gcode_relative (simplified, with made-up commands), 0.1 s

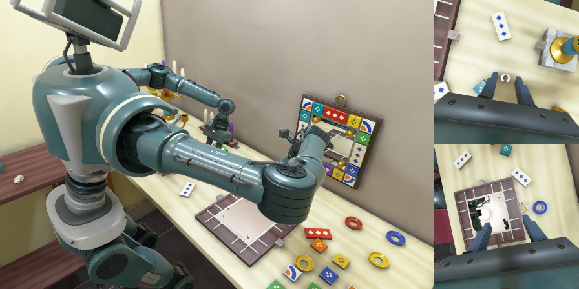R 417 -333 152, 0 42 -91, 100 0 0, 67. L 418 -4 73, -42 0 -91, -1 100 0, 37. Base. Camera -180 -712 707, 57 63 -53, 75 -66 1

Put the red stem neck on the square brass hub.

T2 G91 G1 X0.1 Y-1.1 Z-9.0
